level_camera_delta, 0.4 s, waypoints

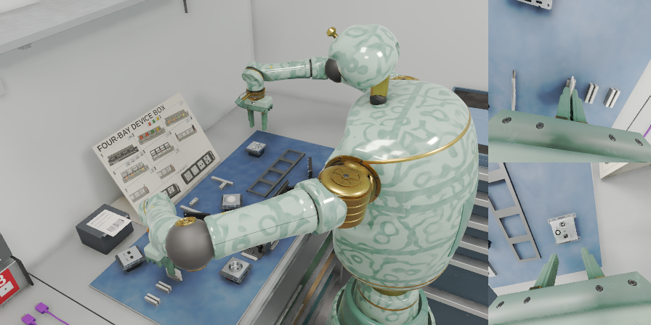R -6 787 1399, 0 100 1, -85 0 53, 44. L -261 863 774, 0 100 0, -52 1 -85, 2. Base. Camera 904, -4 56 83, 100 8 0

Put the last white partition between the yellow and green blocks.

R500500500 L502442500500500500498 B500500500
